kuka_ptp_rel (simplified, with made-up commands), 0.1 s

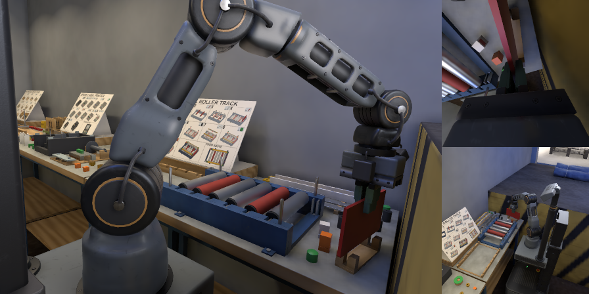R joints 45 19 99 0 62 -30, 380 -319 118, 0 0 -100, -25 -97 0, 6. Torso joints 434. Base. Camera -189 -356 299, 81 56 -17, 58 -81 6

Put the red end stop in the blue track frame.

PTP_REL {A1 -1.53, A2 -1.82, A3 -0.31, A4 -0.03, A5 2.14, A6 0.18}
GRIP(0.2)
